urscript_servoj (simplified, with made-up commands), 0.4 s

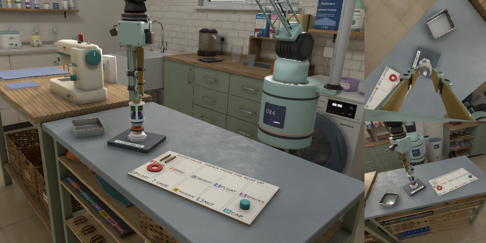R joints 5 44 80 0 56 48, 925 -82 201, 0 0 -100, -80 -60 0, 45. Torso joints 147. Camera 1529 843 477, -63 -70 -33, -75 66 3
servoj([0.0905, 0.7653, 1.3932, -0.0035, 0.9836, 0.8385])
rq_move(189)
set_torso([0.147])

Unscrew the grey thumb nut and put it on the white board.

servoj([0.0907, 0.7662, 1.3911, -0.0026, 0.9867, 1.5096])
